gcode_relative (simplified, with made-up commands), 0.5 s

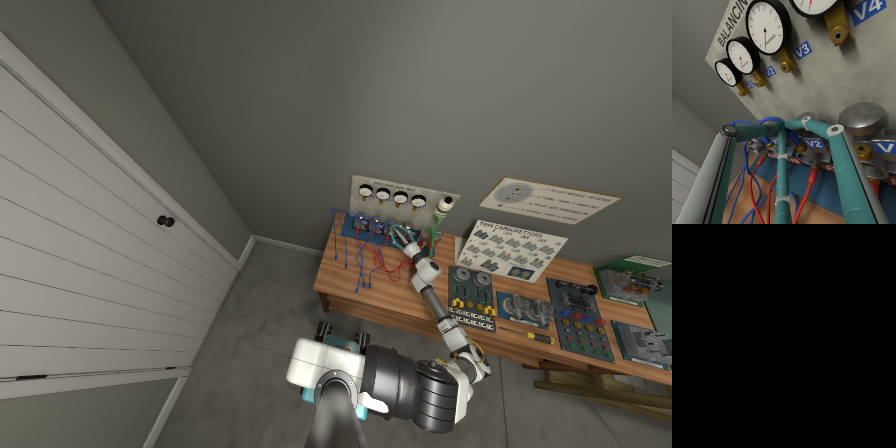R 685 -126 160, 76 63 -17, 18 -44 -88, 1, tips 0 -6 199, 10 3 200, -4 0 199. Base. Camera 37 9 1183, 49 13 -86, 25 -97 0

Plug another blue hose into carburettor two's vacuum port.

G91 G1 X0.6 Y-3.0 Z-21.8 A0.0 B0.0 C0.0 S46.8
M100 (thumb) 0.0 0.7 -1.0
M100 (index) -1.0 -0.1 -1.0
